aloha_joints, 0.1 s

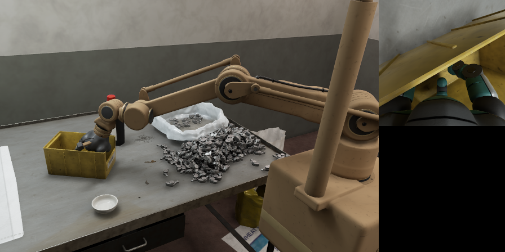R joints -46 83 116 9 66 38, 603 630 39, 17 39 -91, 98 6 21, 32, tips 0 -28 119, 21 12 118, -23 13 119. Torso joints 122. Camera -459 860 680, 77 -47 -42, -50 -86 5
[-0.795, 1.453, 2.021, 0.161, 1.160, 0.658, 0.24, 0.000, -0.028, 0.119, 0.021, 0.012, 0.118, -0.023, 0.013, 0.119, 0.122]

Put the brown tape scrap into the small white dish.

[-0.795, 1.452, 2.021, 0.162, 1.160, 0.658, 0.28, 0.000, -0.029, 0.119, 0.024, 0.014, 0.119, -0.025, 0.015, 0.120, 0.122]
